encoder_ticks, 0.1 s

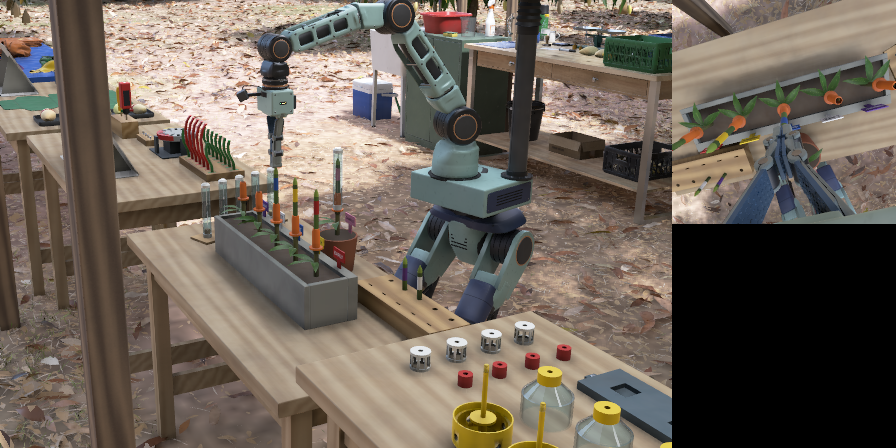R joints 25 30 14 77 -7 74 4, 560 -145 1034, 0 0 -100, -25 -97 0, 0. Torso joints 305. Camera 1863 1502 1550, -64 -70 -31, -74 67 1
2329,2384,2209,2927,1965,2889,2096,0,305

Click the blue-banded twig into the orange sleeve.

2329,2383,2208,2920,1967,2901,2095,0,305
